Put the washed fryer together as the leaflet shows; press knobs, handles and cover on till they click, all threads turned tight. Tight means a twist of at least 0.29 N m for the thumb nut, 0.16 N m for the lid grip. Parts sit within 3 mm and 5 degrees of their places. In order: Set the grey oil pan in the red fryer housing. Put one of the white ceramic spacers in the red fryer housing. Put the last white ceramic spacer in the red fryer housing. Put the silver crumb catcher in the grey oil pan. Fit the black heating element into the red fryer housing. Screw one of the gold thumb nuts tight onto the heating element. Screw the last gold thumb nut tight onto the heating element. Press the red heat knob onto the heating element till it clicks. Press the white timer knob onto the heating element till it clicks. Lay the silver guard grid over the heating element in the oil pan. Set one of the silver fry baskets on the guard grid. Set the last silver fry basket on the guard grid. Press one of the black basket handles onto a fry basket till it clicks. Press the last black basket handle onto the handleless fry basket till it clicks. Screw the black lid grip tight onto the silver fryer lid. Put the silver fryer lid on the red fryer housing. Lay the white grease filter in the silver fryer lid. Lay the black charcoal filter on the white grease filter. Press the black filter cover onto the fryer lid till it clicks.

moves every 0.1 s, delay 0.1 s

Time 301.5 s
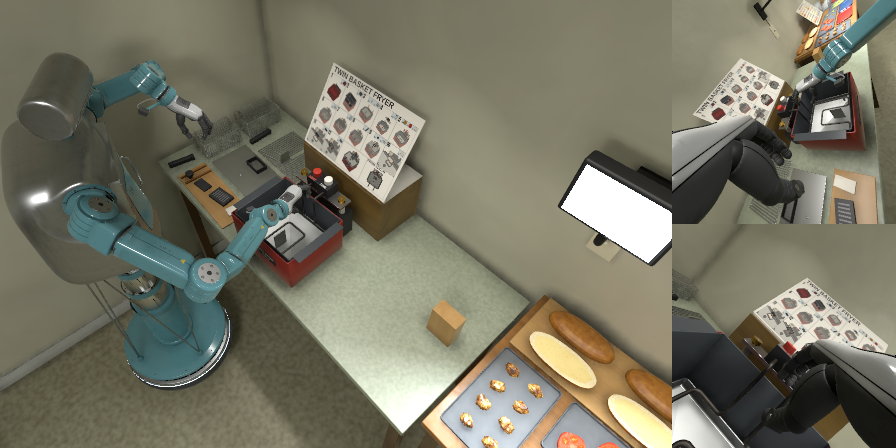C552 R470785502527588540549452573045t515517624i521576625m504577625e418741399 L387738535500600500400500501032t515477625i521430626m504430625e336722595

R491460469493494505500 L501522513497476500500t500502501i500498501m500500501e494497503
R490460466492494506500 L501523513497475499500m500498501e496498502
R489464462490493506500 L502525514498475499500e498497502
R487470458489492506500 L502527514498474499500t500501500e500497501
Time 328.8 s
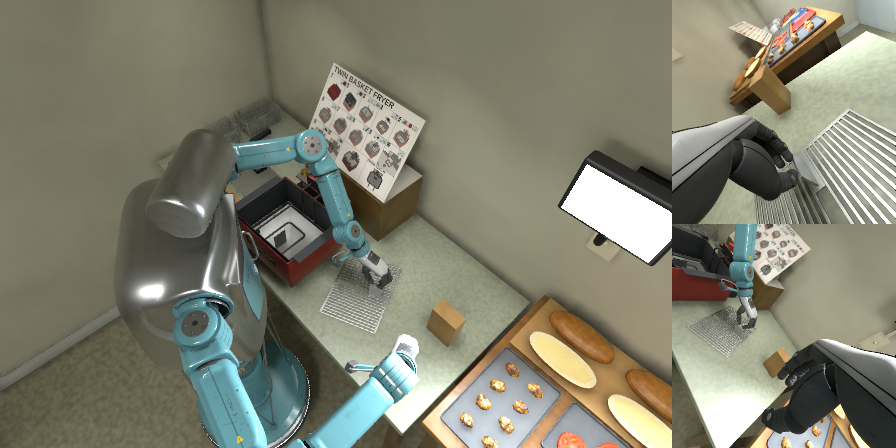C552 R536749347500600500548500588045t515517624i521576625m504577625e471706281 L531815442500600499408501540014t516465622i521437624m504434624e480717497

hold
L500498499
hold
hold
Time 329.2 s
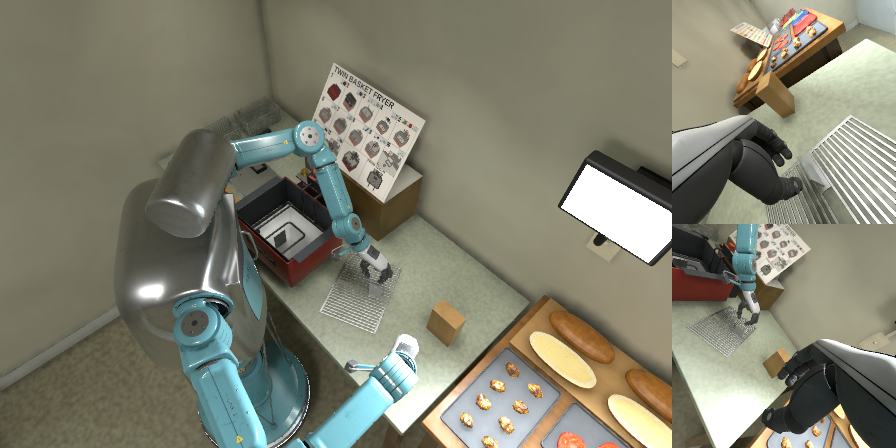C552 R536749347500600500548500588045t515517624i521576625m504577625e471706281 L531808442500600500408500540028t515475624i521431625m504431625e479712499

R504506501500501500500t500501500i500498500m500498500 L498494504e496498508
R509515501500502500500t500505500i500495500m500495500 L496486510500501500500e491495517
R516527502500503500500 L493476518500502500500e484490528
R522537503500504500500i500495500m500495500 L490467524500503500500e479484533
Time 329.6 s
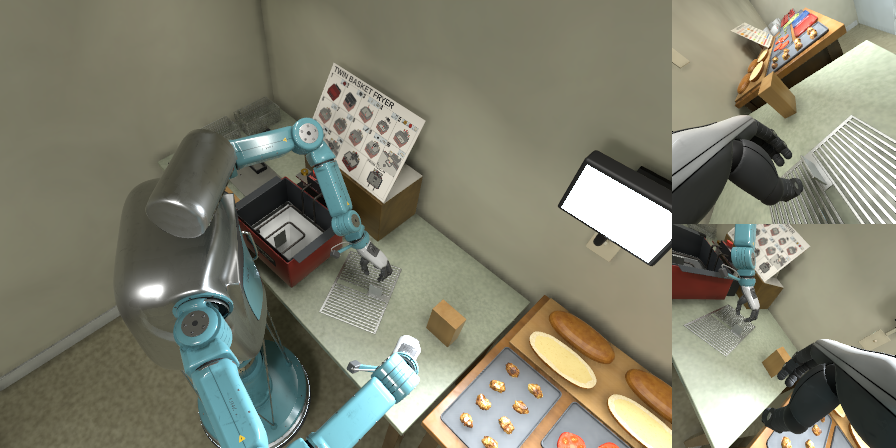C552 R538752348500600500549500587042t515518624i521575625m504575625e472706282 L530805444500600500409500540029t515475624i521431625m504431625e478711503

R524543504500504500500t500504500m500496500 L488463529500504500500e474480535
R524545504500504500500i500497500m500499500 L487462531500504500500e469481536
R524546504500505499500t501518496i500488497m500494498 L486463532500504500500e467482533
R523546504500505499500t501500500i500499500m500499500 L486465533500504501500e465483530
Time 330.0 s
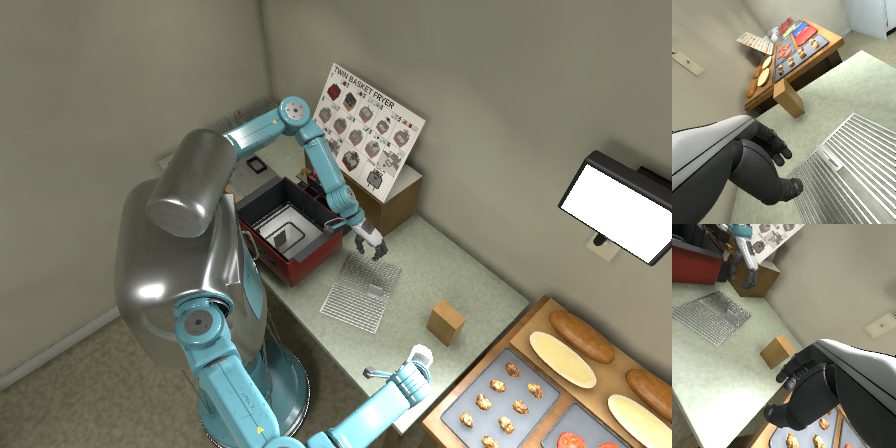C552 R548769349499600500554500584032t515523624i521570625m504570625e480710287 L526790456501600500411501545030t515475624i521431625m504431625e467704517

R524545504500504499500t501512497i500493498m500495499 L487464533500505501500e463487528
R523547503500504500500t499493502i500506501m500502501 L486464534500505500500e462489525
R522547503500504500500 L486465534500505500500e462487521
R520542503500504499500t499492502 L487464534501504500500
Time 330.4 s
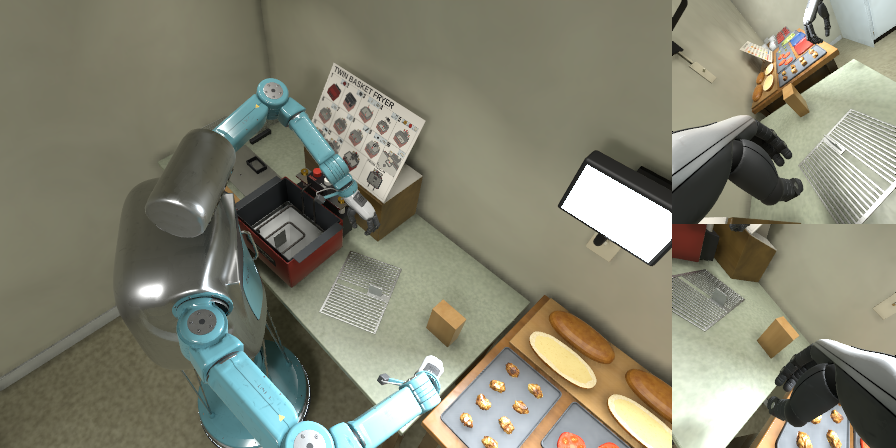C552 R558789350499600500560501580018t516532623i521563624m504567624e488718295 L519775470500600499414501551030t515475624i521431625m504431625e451699530

R512527501 L485467535501504501500
R504510500500501499500 L484468537500505501500
R501500500 L484469539500505501500
L483472540501505501500
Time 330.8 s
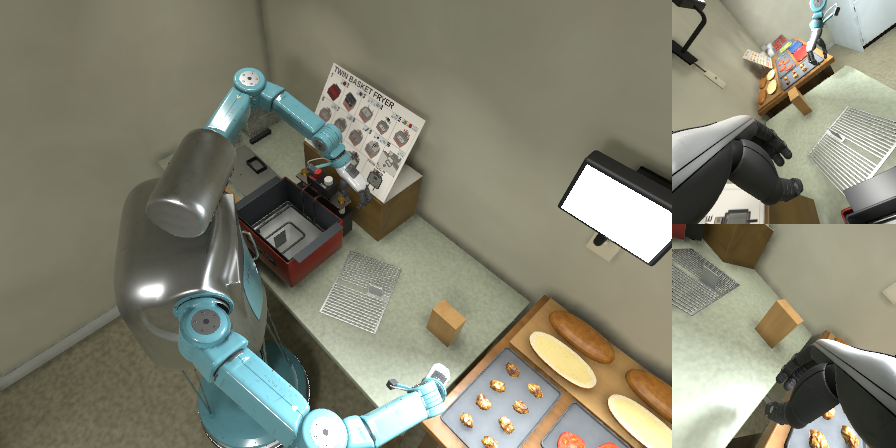C552 R563801351500600500562500578029t515525624i521569625m504569625e492724301 L513760485500600500417501556030t515475624i521431625m504431625e435696537

L483477541501506500500
L484483539500505500500
L490491525500503500500
hold
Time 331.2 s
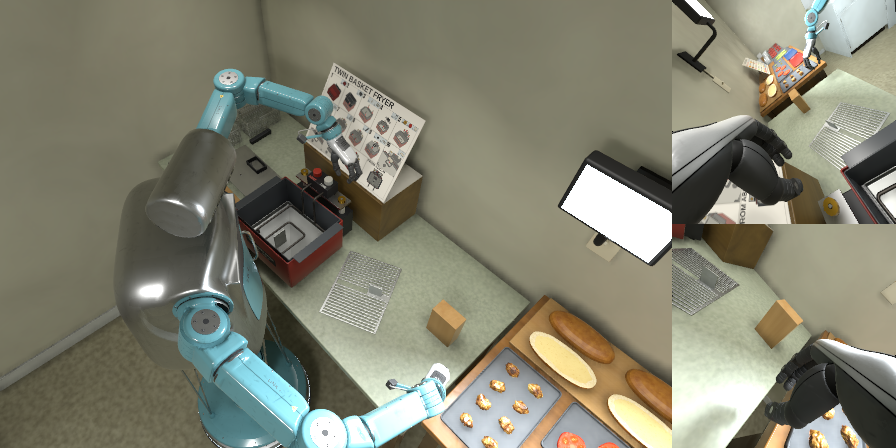C552 R563800351500600500563500578030t515524624i521569625m504569625e492724301 L506750502501600500422501562030t515475624i521431625m504431625e421699540

L500500501
hold
B500501501
B497506504
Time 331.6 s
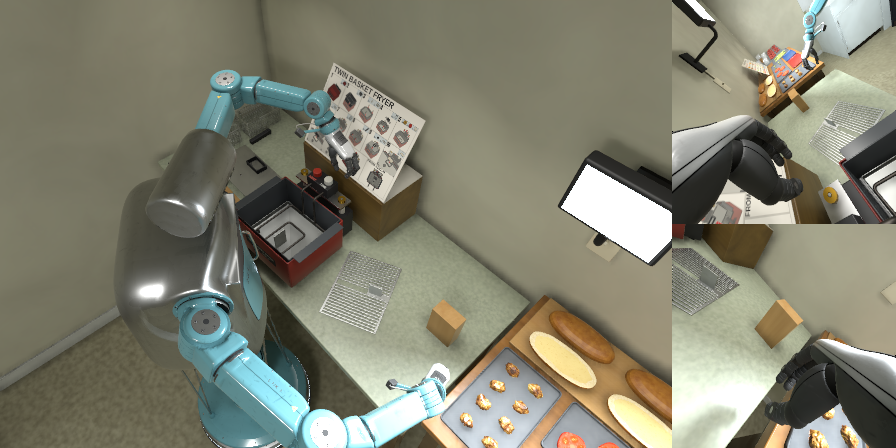C552 R563801351500600500563500578030t515524624i521569625m504569625e492724301 L505749504500600500422500563030t515475624i521431625m504431625e419700541

B493517511
B488529520
B483540527
B479548533
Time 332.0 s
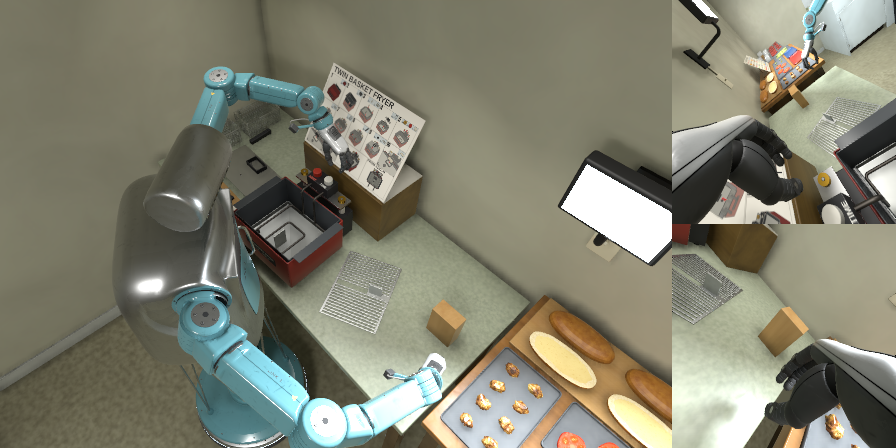C552 R561801361500600500560500580030t515524624i521569625m504569625e491724310 L498749513500600500420500560030t515475624i521431625m504431625e411700547

B476554537
B475557539
B475556538
B476554537
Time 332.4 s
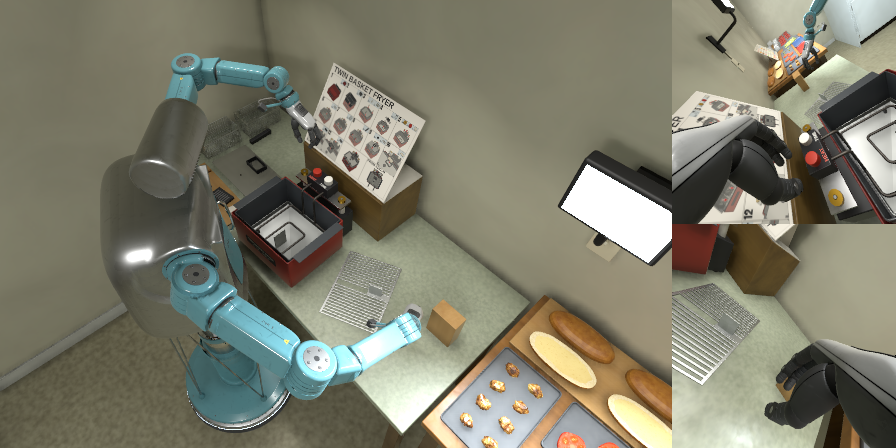C552 R550801399500600500551500586030t515524624i521569625m504569625e486724339 L471749542500600500414500551030t515475624i521431625m504431625e381700566

B479549534
B482541529
B486531522
B491520514
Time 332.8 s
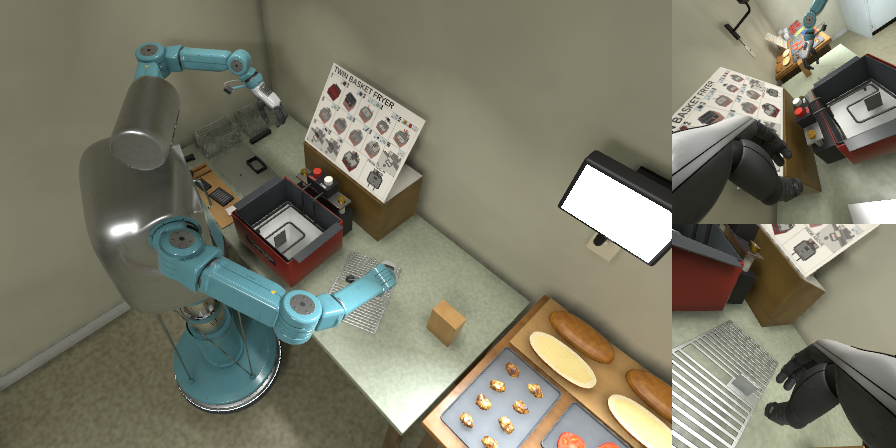C552 R536800433500600500542500591030t515524624i521569625m504569625e479724367 L442749567501600500409501542030t515475624i521431625m504431625e350700581

B497509506
hold
hold
hold
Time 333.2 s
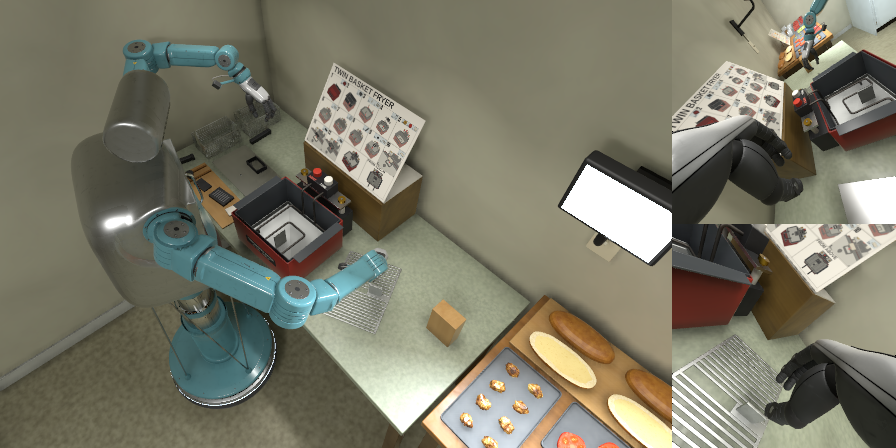C552 R532800441500600500539500592030t515524624i521569625m504569625e476724373 L435749573501600500408501539030t515475624i521431625m504431625e342700585

hold
hold
hold
L501500500
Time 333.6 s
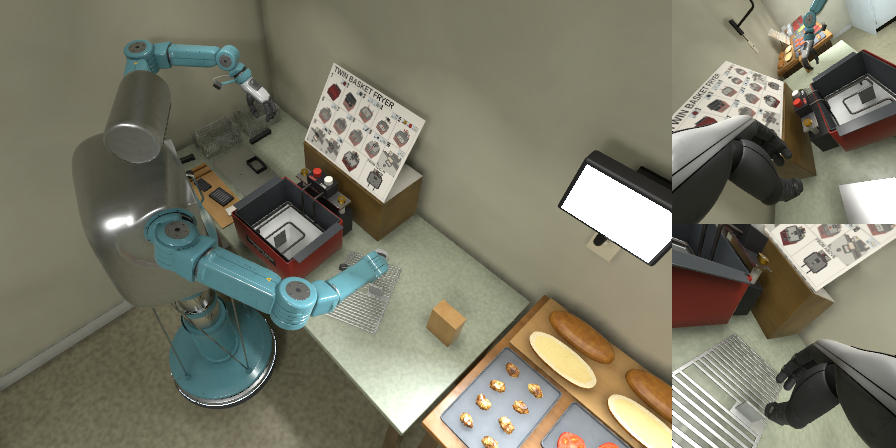C552 R532800441500600500539500592030t515524624i521569625m504569625e477724373 L435749573500600500408500539030t515475624i521431625m504431625e342700584

hold
hold
hold
R500515499
